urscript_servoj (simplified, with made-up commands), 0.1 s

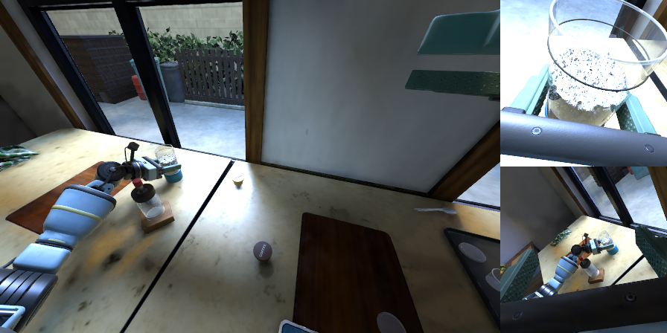R joints 94 44 -11 137 -98 66 47, 424 -135 471, 56 83 -7, 76 -54 -36, 110. L joints 66 39 -13 70 -93 45 -49, 721 394 74, 81 -47 -35, -50 -87 0, 66. Torso joints 334. Base. Head 7 39. Camera 223 11 496, 77 9 -63, 12 -99 0
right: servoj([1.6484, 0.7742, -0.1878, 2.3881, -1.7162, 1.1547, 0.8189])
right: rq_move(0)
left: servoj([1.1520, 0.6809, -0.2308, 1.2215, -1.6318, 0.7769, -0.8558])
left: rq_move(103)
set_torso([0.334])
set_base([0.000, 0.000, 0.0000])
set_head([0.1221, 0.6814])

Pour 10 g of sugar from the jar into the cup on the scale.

right: servoj([1.6480, 0.7752, -0.1861, 2.3893, -1.7151, 1.1548, 0.8194])
left: servoj([1.1586, 0.6923, -0.2355, 1.2398, -1.6404, 0.7817, -0.8286])
left: rq_move(128)
